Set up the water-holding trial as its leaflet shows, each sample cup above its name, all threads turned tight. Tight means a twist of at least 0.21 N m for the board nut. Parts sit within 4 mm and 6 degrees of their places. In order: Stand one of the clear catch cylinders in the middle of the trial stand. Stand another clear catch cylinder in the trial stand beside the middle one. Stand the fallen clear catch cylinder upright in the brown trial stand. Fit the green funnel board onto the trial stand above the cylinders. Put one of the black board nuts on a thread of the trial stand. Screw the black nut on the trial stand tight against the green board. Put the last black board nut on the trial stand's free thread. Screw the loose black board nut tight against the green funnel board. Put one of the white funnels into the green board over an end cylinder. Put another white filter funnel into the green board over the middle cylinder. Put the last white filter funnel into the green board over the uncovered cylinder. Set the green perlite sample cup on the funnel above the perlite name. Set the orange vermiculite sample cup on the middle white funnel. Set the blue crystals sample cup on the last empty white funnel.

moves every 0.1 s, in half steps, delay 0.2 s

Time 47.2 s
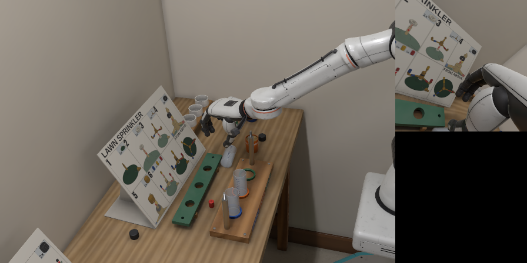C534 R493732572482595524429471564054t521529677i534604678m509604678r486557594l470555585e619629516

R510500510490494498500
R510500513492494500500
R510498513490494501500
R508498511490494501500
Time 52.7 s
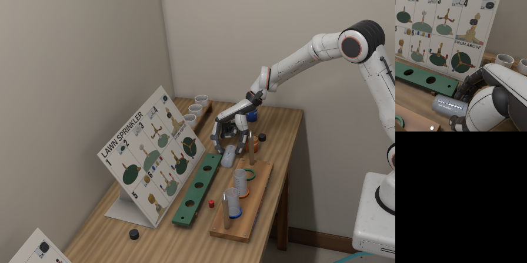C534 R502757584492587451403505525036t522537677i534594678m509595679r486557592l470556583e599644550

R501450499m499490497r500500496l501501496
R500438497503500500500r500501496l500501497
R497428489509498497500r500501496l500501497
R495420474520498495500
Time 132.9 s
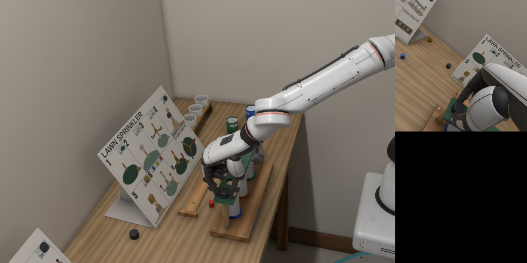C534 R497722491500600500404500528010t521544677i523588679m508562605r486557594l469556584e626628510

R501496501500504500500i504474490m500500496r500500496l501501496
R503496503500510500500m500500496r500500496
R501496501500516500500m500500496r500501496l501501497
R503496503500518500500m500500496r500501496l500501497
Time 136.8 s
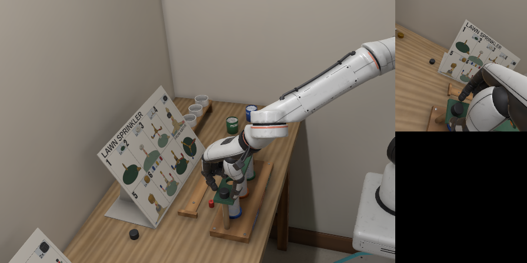C534 R497720491499600500420499559025t520534677i521599678m509562598r486558588l469556579e621629508

R458486468507482499500m500500503r500500503l500500502
R439512454509478497500m500501502r500500503l500500502
R430532448510474499500l501500503
R426542446510472499500
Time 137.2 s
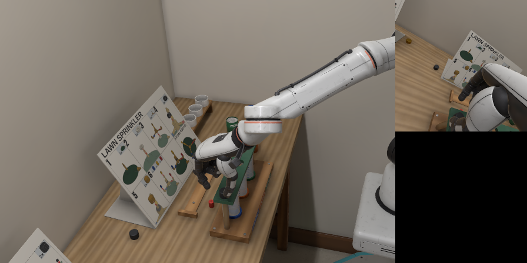C534 R489716484500600504413498550025t521534677i521599678m509561604r486557593l469556582e614630505

R425542450511470500500l501500502
R419544462511468500500
R417544477511468500500
R417544497510468502500
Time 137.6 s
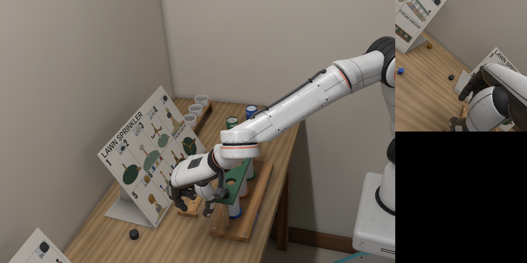C534 R472726473501599514404497529025t521534677i521599678m509562605r486557594l470555585e598637498

R416542511510468502500
R416542522510468502500
R417540532510468502500
R419540542510468502500
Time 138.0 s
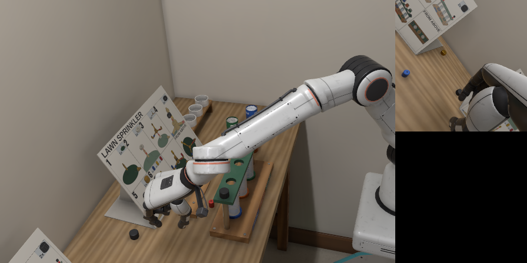C534 R456734473499598522400497508025t521534677i521599678m509562605r486557594l470555585e586644495

R421538548510470502500
R427536551508472503500
R430532551508472503500
R444524546508476503500
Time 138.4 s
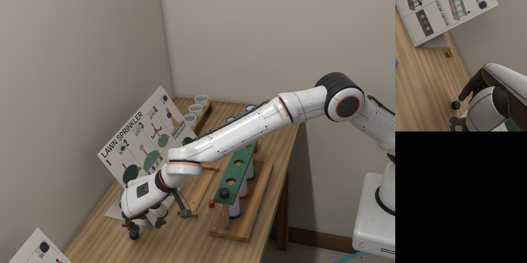C534 R436745483495595530402500482025t521534677i521599678m509562605r486557594l470555585e569658498

R460518536506484503500
R480508522501492504500
hold
hold
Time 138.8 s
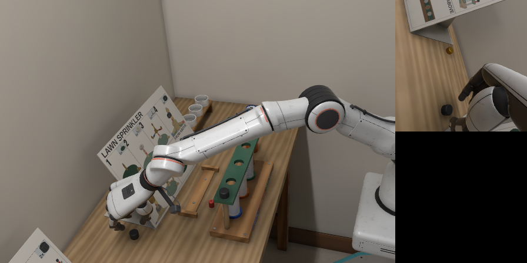C534 R426749490491594534405502470025t521534677i521599678m509562605r486557594l470555585e563665500

hold
R503518503
R504538501
R504546501
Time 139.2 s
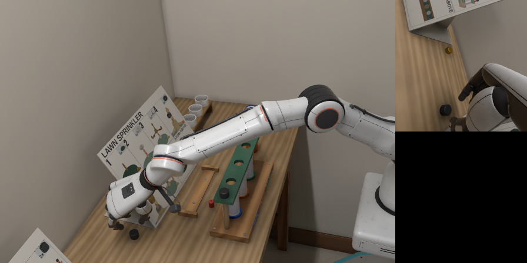C534 R425750490489594533405500469025t521534677i521599678m509562605r486557594l470555585e562666501

R503534500
R503518500
R503506500
hold
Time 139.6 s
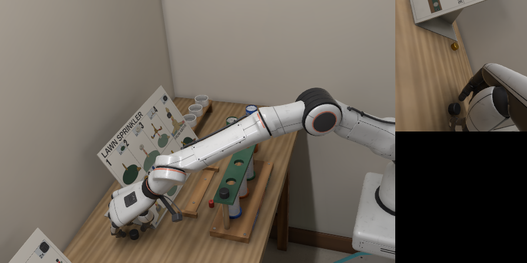C534 R426758490489594533405500469025t521534677i521599678m509562605r486557594l470555585e561667501

hold
hold
hold
R503496500
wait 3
Rt500506500i500494500
hold
Rt500506500i500494500
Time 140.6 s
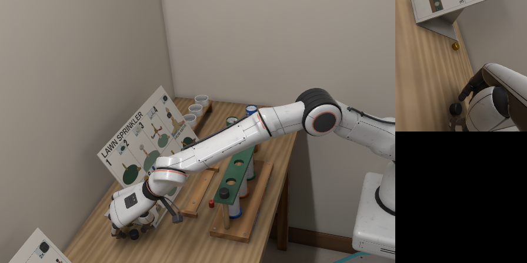C534 R426759490489594533405500469023t521536677i521598678m509562605r486557594l470555585e561668501

Rt500505500i500494500
Rt500505500i500494500
Rt500505500i500493500
Rt500501499i500497499
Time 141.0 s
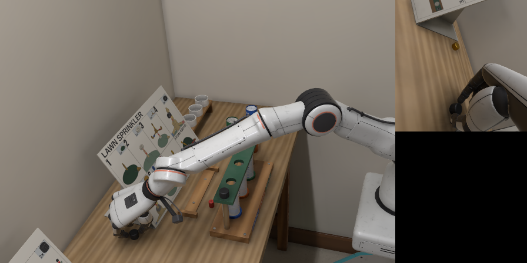C534 R426759490489594533405500469012t521542677i522590679m509562605r486557594l470555585e561668501

Rt501506498i501493498m500500499r500501498l500500499
Rt501511497i502490497m500499495r500500496l500500496
Rt501514496i502488496r500500496l501501496
R501484501m500500495r500500496l501501496
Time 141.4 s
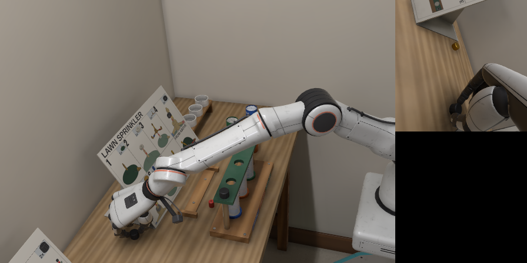C534 R426759490489594533405500469010t521543677i522588678m509562603r486557592l470556583e561668501

R501462501i501488497m500500495r500500496l501501496
R503434500i502487497r500500496
R503410500m500500496r500501496l500501497
R504394501i502487496m500500496r500501496l500501497
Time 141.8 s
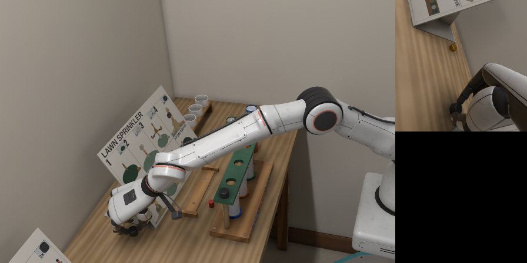C534 R426753490489594533405500469009t521545676i522588678m509562597r486557587l470557578e562667501

R507388504m500500496r500501496l500501497
R518390513t502512497m500500496r499501496l500501497
R533398523
R553416538m500502498r499502498l500501498
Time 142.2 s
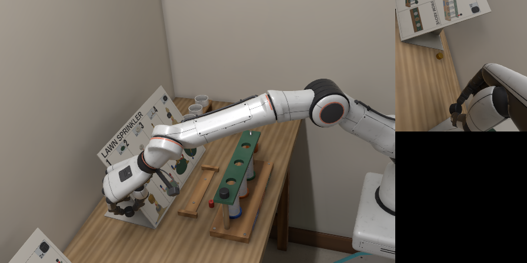C534 R426732491489594533405499469009t521544676i522587678m510562592r486558582l469558574e565662501

R571442551
R585464563
R592482567t501513497m499500499r500502499
R592494567
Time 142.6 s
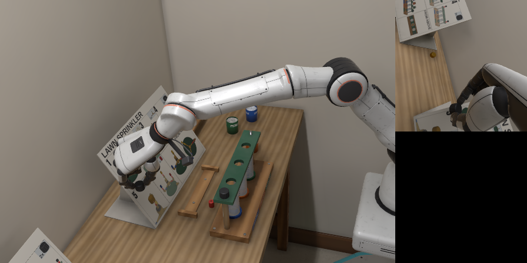C534 R441715502488594533405499469010t522544676i522587678m510564590r485560580l469559572e581645507

R593498568
R593500566
R593500566
R592500567
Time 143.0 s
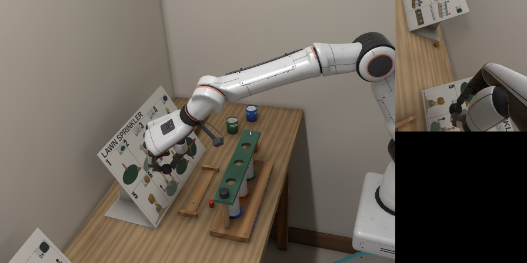C534 R457714515488594533405498469010t521544676i522587678m509564589r486561579l469559572e595637511

R592500567
R593500568
R592500567
R593500568
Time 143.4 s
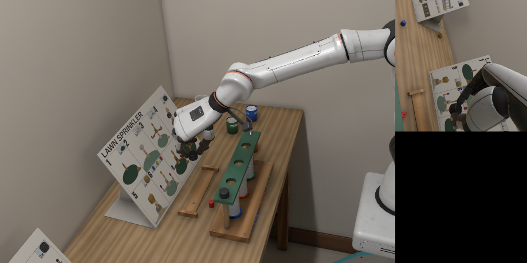C534 R477714529487594533405498469010t521544676i522587678m509564589r486561579l469559572e613630514

R593500568
R593500568501502496500
R592500567
R591500565
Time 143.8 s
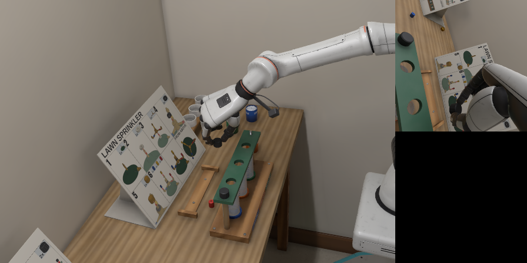C534 R498714546488594533405498469010t521544676i522587678m509564589r486561579l469559572e633628513

R591500565
R579500560
R561502546
R539502529
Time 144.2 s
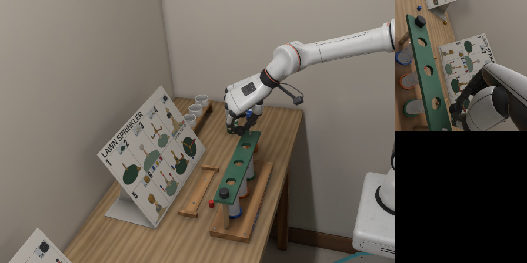C534 R516714559487593533405498469010t521544676i522587678m509564589r486561579l469559572e643628507

R518502513
R504500504
hold
hold
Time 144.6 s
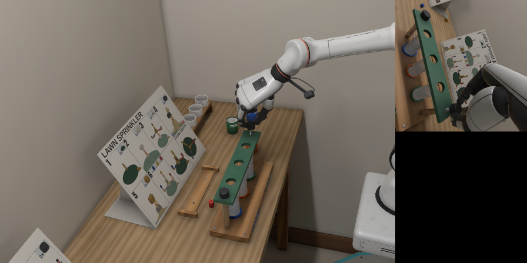C534 R521714563488594533405499469010t521544676i522587678m509564589r486561579l469559572e645629506

hold
hold
R501502501
hold
hold
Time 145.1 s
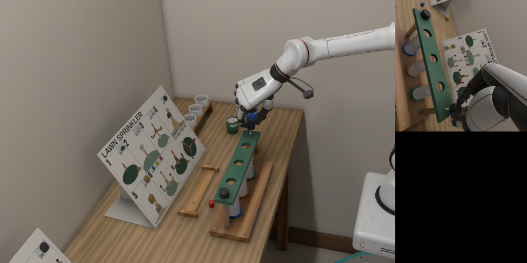C534 R521715563489594533405500469010t521544676i522587678m509564589r486561579l469559572e645629506

R500498500
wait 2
R500502500
R500504497
R500508497
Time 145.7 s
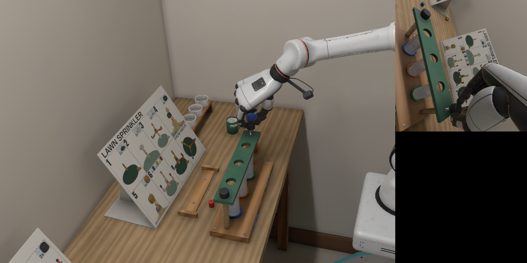C534 R521715563489594534405500469010t521544676i522587678m509564589r486561579l469559572e644629506

R500508500
R500508500
R503508500
R503510500
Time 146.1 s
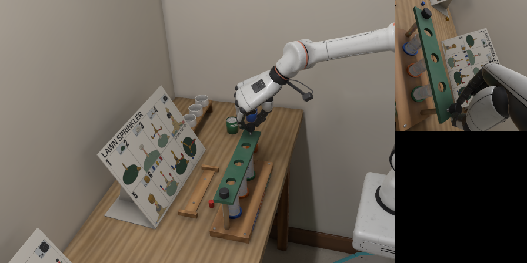C534 R521717563489594534405500469010t521544676i522587678m509564589r486561579l469559572e644629507

R500510500
R500510500
R501508501
hold
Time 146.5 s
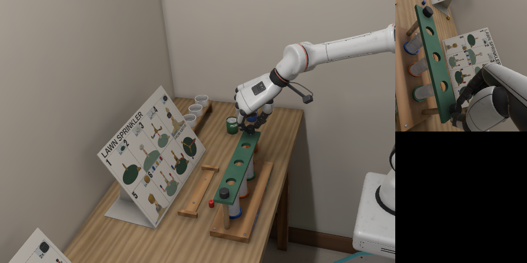C534 R520719563489594534405500469010t521544676i522587678m509564589r486561579l469559572e643628507

hold
Rt501507499i501494499
R500500500t501500500i500499500
Rt500499500i500501500
Rt500499500i500501500
Rt500498500i500502500
Rt500498500i499503500
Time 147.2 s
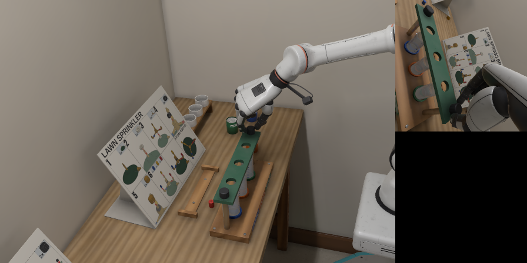C534 R521719563489594533405500469014t521541677i522589678m509564589r486561579l469559572e643628507

R501496501t500494500i499507500m500499506r500498505l501498505
Rt500496500l500498504
R501500501493500498500t500498500m500499511r500498509l501497508
R501504504485500495500r500498507l501499504
R500504508476500492500m500501505r500500505
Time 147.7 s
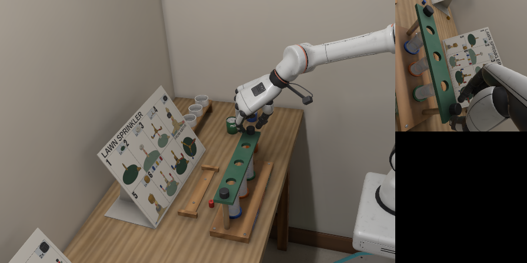C534 R521719563489594533405500469021t521536677i521596679m509562595r486559584l469557576e643628507

R500502508472500491500m500500503r500500503l500500502
R500502508470500492500m500500503r500500503
R498502507470500492500m500500503l500500502
R498502507477500494500m500500503r500499502l501500502
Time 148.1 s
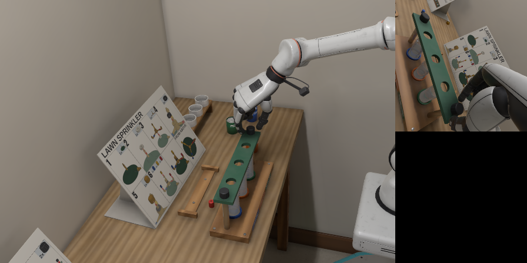C534 R521720563495599516405500469021t521536677i521597679m509562602r486558591l469556581e634628512

R500502506485502495500l501500502
R501500501492502497500l501500502
hold
hold
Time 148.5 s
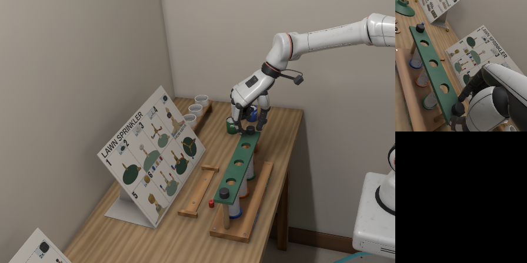C534 R521721564499600501405500470021t521536677i521597679m509561605r486557594l470556583e628628517

hold
hold
Rl500499500
R501500499
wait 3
R501496501
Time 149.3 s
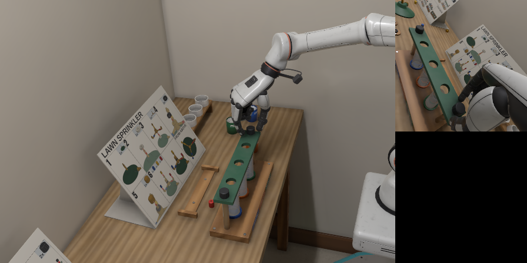C534 R521721564500600500405500470021t521536677i521597679m509561605r486557594l470555584e628628517

R503494503
R501494501
hold
hold
hold
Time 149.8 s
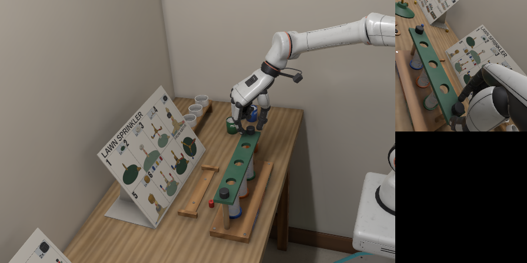C534 R521720564500600500405500470021t521536677i521597679m509561605r486557594l470555584e628628517

Rt500506500i500493500
hold
Rt500506500i500492500
Rt500505500i501492500
Rt500505499i501495499
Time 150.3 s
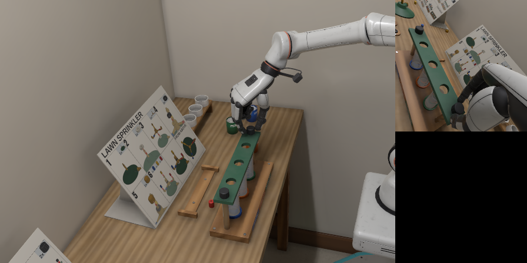C534 R521720564500600500405500470012t521542677i522590679m509561605r486557594l470555584e628628517

R501500501t500504499i501494498m500500499
Rt500508498i501490497m500500496r500501497l501501497
Rt501512496i502486495m500499495r500500496l501501496
Rt501513496m500500495r500500496l501501496
R503498500m500500495r500500496l501501496
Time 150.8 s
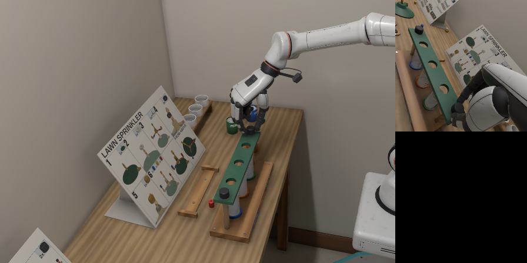C534 R520720564500600500405500470010t521544677i522588679m509562604r486557593l470555583e628628517

Rm500500496r500500496
Rt501512497m500500496r500501496l500501497
Rm500500496r500501496l500501497
Rm500500496r499501496l500501497
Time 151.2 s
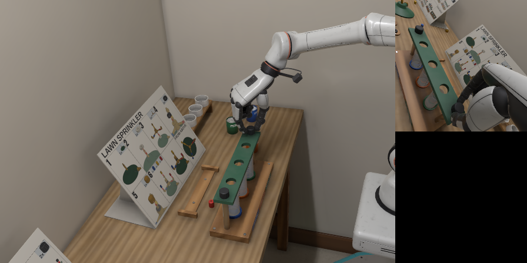C534 R520720564500600500405500470009t522544676i522587678m509562598r486557587l470557578e628628517

Rm500500496r499501496l500501497
Rm500501496l500501497
Rr500502498l500501498
Rm500502498
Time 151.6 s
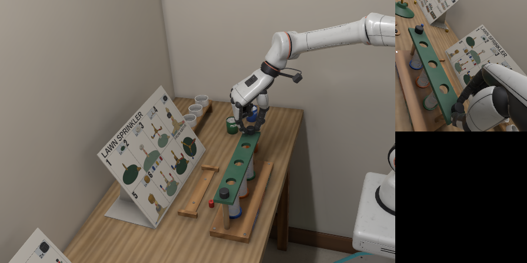C534 R520720564500600500405500470009t522544676i522587678m510562592r486558582l469559574e628628517

hold
Rr499502499
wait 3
Rt501506498i501494498m500500502r500499501l500500501
Rt500496500i500504500m500500503r500499503l500499502
Rt498495500i502504500m500499504r500499503l501499503
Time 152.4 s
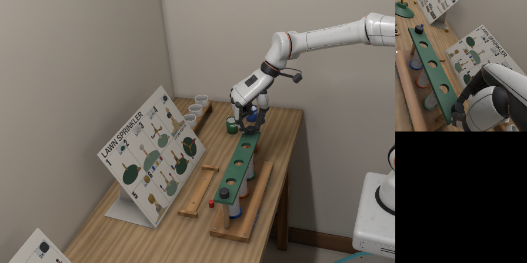C534 R520720564500600500405500470010t522544676i522588678m510564590r485561580l469560572e628628517

Rt492498500i508502500m500499503r500500503l501499503
Rt485503500i513497500m500500503r500500503
Rt483508500i515493500l501500502
Rt489509500i510492500m500500502r500499502
